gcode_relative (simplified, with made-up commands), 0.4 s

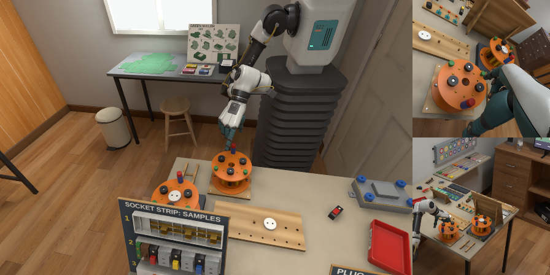R 383 -346 167, 0 0 -100, 88 -48 0, 72, tips 15 -12 123, 15 105 124, 6 43 75, -9 40 66, -21 39 60. Base. Camera 978 -398 685, -76 -6 -65, -5 100 -4

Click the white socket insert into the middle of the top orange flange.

G91 G1 X3.8 Y1.3 Z19.7 A0.0 B0.0 C0.0 S52.8
M100 (thumb) -0.1 12.1 1.9
M100 (index) -0.9 -17.2 2.1
